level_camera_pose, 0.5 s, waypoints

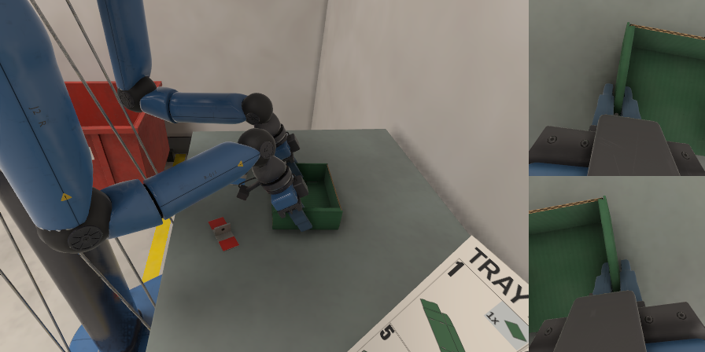R 104 517 504, 50 87 -4, 2 -5 -100, 14. L 101 514 686, 50 87 5, 2 5 -100, 13. Base. Camera 544, 2 61 79, 100 -3 0
R526629376550587496502495400014 L525628422550587505502505400013 B500500500

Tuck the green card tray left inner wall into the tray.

R526628376550586496502495400010 L525629422549587507502507400010
